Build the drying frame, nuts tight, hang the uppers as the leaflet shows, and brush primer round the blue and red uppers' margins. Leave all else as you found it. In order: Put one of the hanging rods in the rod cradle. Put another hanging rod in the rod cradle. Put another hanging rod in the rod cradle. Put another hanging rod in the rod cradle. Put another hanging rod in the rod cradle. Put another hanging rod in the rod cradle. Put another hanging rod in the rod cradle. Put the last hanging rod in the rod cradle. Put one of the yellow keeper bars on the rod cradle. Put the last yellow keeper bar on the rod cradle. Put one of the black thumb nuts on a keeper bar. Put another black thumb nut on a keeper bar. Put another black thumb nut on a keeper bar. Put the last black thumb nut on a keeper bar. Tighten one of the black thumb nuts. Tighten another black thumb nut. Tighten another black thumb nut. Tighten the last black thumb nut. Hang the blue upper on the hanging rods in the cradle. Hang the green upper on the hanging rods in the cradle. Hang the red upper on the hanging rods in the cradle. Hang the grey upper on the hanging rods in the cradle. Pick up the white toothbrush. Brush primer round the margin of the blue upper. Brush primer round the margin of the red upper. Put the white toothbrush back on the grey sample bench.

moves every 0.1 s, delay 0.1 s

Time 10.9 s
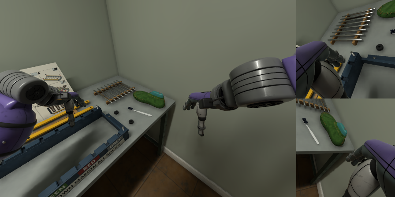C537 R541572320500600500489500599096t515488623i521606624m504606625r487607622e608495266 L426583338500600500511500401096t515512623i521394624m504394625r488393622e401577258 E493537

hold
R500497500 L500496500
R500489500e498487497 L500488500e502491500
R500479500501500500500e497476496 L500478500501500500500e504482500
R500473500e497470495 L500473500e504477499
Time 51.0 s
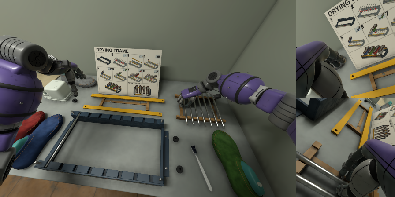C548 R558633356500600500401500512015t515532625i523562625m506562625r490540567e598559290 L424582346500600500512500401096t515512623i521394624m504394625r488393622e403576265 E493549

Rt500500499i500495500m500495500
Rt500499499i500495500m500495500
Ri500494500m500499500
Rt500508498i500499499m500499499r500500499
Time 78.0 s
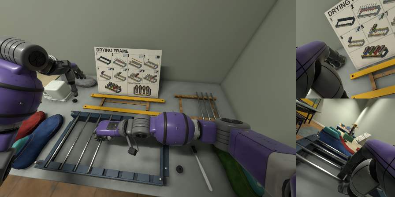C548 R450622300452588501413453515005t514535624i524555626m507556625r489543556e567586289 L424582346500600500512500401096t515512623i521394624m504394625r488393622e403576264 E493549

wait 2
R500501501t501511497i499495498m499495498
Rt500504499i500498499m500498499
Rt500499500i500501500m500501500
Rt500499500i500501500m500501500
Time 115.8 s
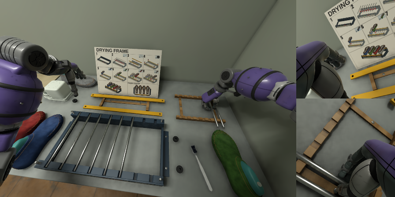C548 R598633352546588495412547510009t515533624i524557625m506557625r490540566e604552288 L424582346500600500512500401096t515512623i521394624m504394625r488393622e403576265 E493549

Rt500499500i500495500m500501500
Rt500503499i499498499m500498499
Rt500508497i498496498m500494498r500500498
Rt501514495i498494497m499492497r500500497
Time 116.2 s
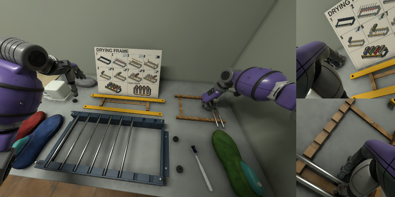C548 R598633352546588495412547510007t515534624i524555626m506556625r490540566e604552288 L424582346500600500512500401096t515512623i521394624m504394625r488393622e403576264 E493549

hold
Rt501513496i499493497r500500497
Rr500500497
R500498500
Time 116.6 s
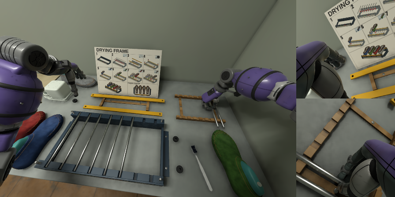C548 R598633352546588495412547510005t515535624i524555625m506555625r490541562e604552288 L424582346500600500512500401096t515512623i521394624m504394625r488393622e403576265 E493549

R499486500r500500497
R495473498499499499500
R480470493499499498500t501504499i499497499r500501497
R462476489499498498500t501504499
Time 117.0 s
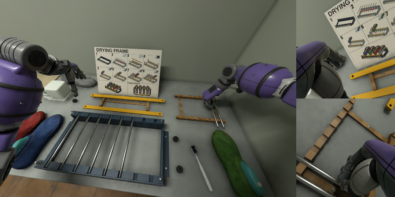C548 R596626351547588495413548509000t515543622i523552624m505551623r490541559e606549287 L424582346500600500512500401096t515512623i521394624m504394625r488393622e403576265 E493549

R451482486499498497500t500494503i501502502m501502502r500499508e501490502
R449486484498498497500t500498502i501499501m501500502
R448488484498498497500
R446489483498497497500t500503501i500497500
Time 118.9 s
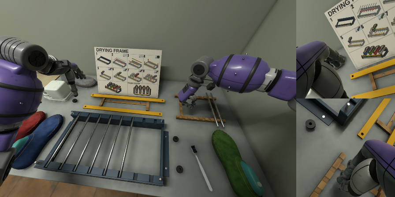C548 R559614340554584494416554503000t514540624i523548625m506549625r490541561e602546293 L424582346500600500512500401096t515512623i521394624m504394625r488393622e403576265 E493549

R518512517502504501500t500495500i502511502m501509500r500499503
R528517524503506502500t500489500i502512501m501514501r500499504
R534520527504507503500i501511500m500512500
R541518524504505506500i500510499
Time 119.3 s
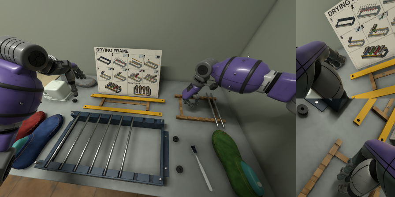C548 R567620347552585493416553510009t514534624i524556627m507560625r490540565e602547292 L424582346500600500512500401096t515512623i521394624m504394625r488393622e403576265 E493549

R546513517503502510500t501498500m500503500
R550507507502500513500
R551502499502498515500
R544499496502496514500
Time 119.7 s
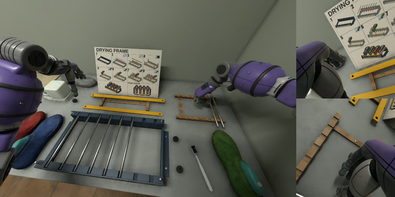C548 R587625353538592495409538514019t515530624i524564626m506564625r490540566e605550288 L424582346500600500512500401096t515512623i521394624m504394625r488393622e403576264 E493549

R535498496501496512500
R519499497500498507500
hold
hold
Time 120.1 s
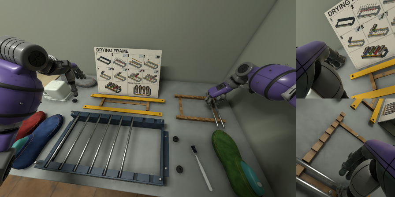C548 R598624352524597497404524511020t515530624i524564626m507564625r490540566e608551284 L424582346500600500512500401096t515512623i521394624m504394625r488393622e403576264 E493549

R500500500
R500501500
R500510500e497501503
R500520500
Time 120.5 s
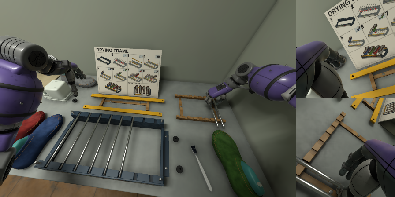C548 R598625352524597497404524511019t515530624i524564626m507564625r490540566e608551284 L424582346500600500512500401096t515512623i521394624m504394625r488393622e403576265 E493549

R500521500
R500517500
R500509500
hold
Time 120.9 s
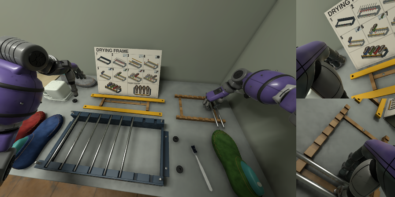C548 R598633352524597497404524511019t515530624i524564626m507564625r490540566e605554286 L424582346500600500512500401096t515512623i521394624m504394625r488393622e403576264 E493549

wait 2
Rt500505500i500493500m500495500
hold
Rt500505500i500493499m500494500
Rt500504500i500493499m500494500
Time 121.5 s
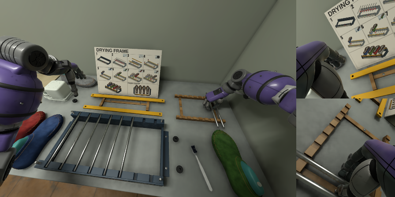C548 R598633352524597497404524511012t515533624i524559626m507561626r490540566e605555286 L424582346500600500512500401096t515512623i521394624m504394625r488393622e403576265 E493549

Rt500504500i500493500m500494500
Rt500499500i499499500m500494500
Rt500505498i498497498m499498498
Rt501511496i498495497m499496497r500500498
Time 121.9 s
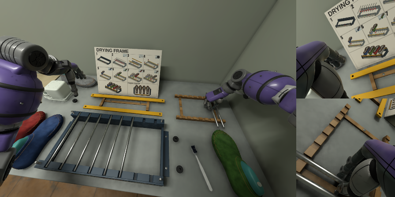C548 R598633352524597497404524511007t515534625i525556627m507556627r490540566e605555286 L424582346500600500512500401096t515512623i521394624m504394625r488393622e403576265 E493549

Rt501516495i498492497m499494496r500500497
hold
Ri498492497r500500497
Rr500500497
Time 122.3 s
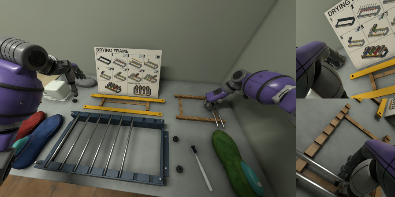C548 R598633352524597497404524511005t515536624i524556626m506556626r490540563e605555286 L424582346500600500512500401096t515512623i521394624m504394625r488393622e403576264 E493549

R500493500
R498480500r500500497
R490470500499500499500
R475468498496501497500r500501497
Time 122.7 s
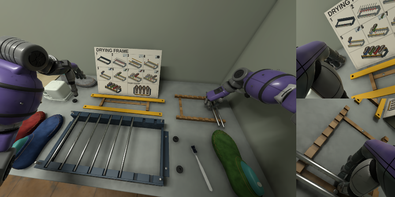C548 R598630351524597497404524511005t515536624i523556626m506556625r490540560e606553285 L424582346500600500512500401096t515512623i521394624m504394625r488393622e403576264 E493549

R461472497494502496500
R454477496493503495500e495489509
R450479496493503494500r500501499e490490514
R448479496493503494500e486493517
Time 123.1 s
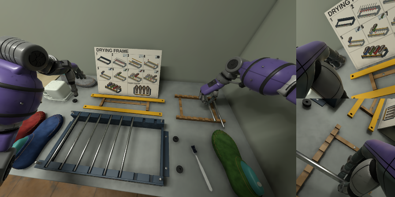C548 R584618350530595489406531512005t515536624i523556626m506556625r490541557e607548286 L424582346500600500512500401096t515512623i521394624m504394625r488393622e403576264 E493549

R447480495493503494500e482495520
R448480496493503495500r500501499e478495522
R450481494493503495500e476495521
R449484490494502495500e476496520
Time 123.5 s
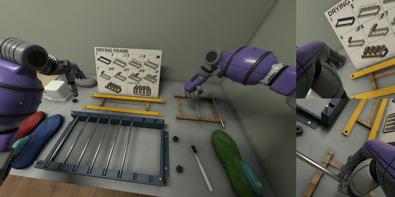C548 R562609348537590479409540512005t515536624i523556626m506556626r490542557e600545295 L424582346500600500512500401096t515512623i521394624m504394625r488393622e403576265 E493549

R449488485496501496500e479497516
R451492480497501497500
R452495474499500497500
R457502468500499498500
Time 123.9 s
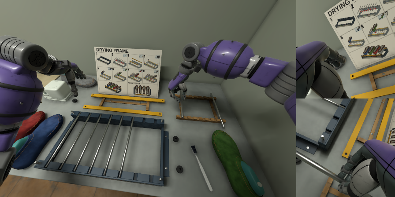C548 R540603342543586472413547511005t515536624i523556626m506556626r490543556e590544302 L424582346500600500512500401096t515512623i521394624m504394625r488393622e403576265 E493549

R460505465502498500500
R463508462503497500500
R464510460503497500500e491505504
R464511458503497501500e488506505
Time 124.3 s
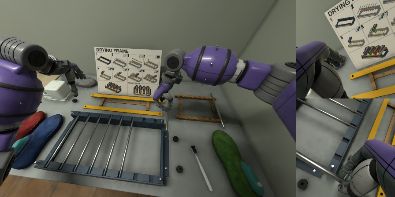C548 R523605327546586476413549510005t515536624i523556626m506556626r490543556e586546304 L424582346500600500512500401096t515512623i521394624m504394625r488393622e403576265 E493549

R465510460504497501500e484508506
R465511459504497501500e479510507
R464512458504497501500
R464511459504497501500
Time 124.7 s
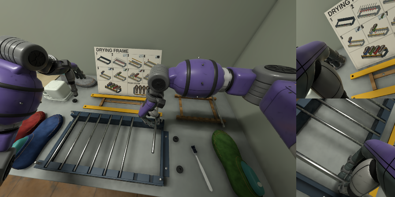C548 R507610310546587483413548509005t515536624i523556626m506556626r490543556e579549306 L424582346500600500512500401096t515512623i521394624m504394625r488393622e403576265 E493549

R468512464504497501500
R476515472503498500500
R486514483501499500500
R494507493
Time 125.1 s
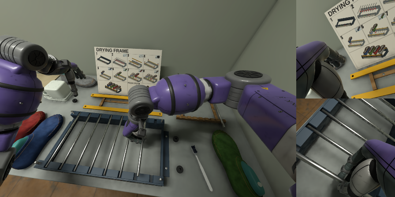C548 R494616295546588490412547508005t515536624i523556626m506556626r490543556e567555309 L424582346500600500512500401096t515512623i521394624m504394625r488393622e403576265 E493549

hold
R500500500
hold
R500503501
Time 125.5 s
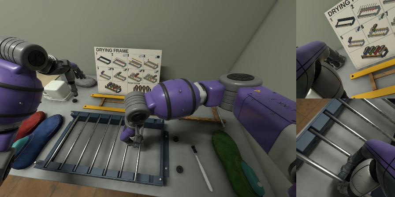C548 R492618293546588490412547507005t515536624i523556626m506556626r490543556e565557309 L424582346500600500512500401096t515512623i521394624m504394625r488393622e403576265 E493549

R500510502500501500500
R500512503
R500507506500501500500
R500504506501501500500
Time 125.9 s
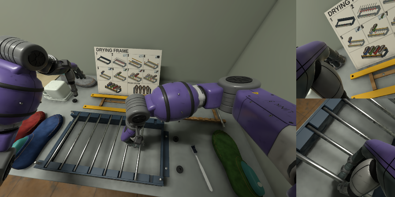C548 R492621294546588489412547508005t515536624i523556626m506556625r490543556e565559308 L424582346500600500512500401096t515512623i521394624m504394625r488393622e403576264 E493549

R500505503504500500500
R500506501505500500500t500512496i499492497m500493496
hold
hold
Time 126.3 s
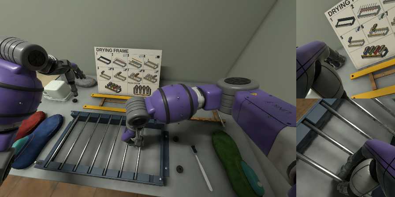C548 R492624295546588493412547511005t515536624i524556626m506556625r490543556e565559308 L424582346500600500512500401096t515512623i521394624m504394625r488393622e403576265 E493549

hold
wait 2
Re501514493
Re502526487
Re502530484
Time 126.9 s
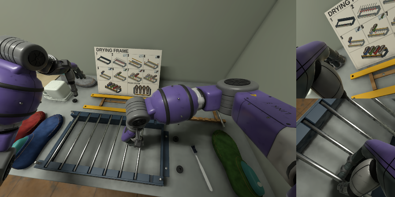C548 R492624295546588493412547511005t515536624i524556626m507556625r490543556e565562307 L424582346500600500512500401096t515512623i521394624m504394625r488393622e403576265 E493549

Re500529484
Re498527483
hold
Re498507495
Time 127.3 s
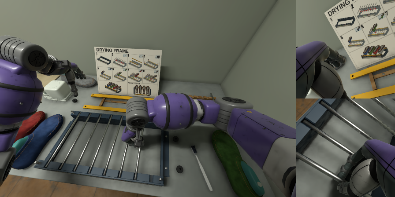C548 R492624295546588493412547511005t515536624i524556626m507556625r490543556e565574300 L424582346500600500512500401096t515512623i521394624m504394625r488393622e403576265 E493549

hold
hold
hold
Rt500507498i499496499m499496499
Rt500501500i500499500m500499500
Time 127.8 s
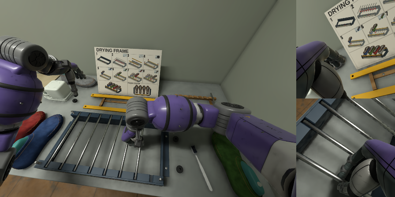C548 R492624295546588493412547511005t515536624i524556626m507556625r490543556e565577298 L424582346500600500512500401096t515512623i521394624m504394625r488393622e403576265 E493549

Rt500499500i500501500m500501500
Rt500498500i500501500m500501500
Rt500498499i500502499m500502499
Rt500498500i500503500m500503500
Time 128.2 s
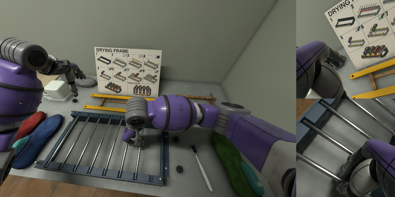C548 R492624295546588493412547511008t515534624i525558626m507558626r490543556e565576298 L424582346500600500512500401096t515512623i521394624m504394625r488393622e403576265 E493549

Rt500495500i500507499m500507499r500499503
Rt500496500i499506500m500508500r500499505
Rm500509500r500499505
Rm499509501r500499506
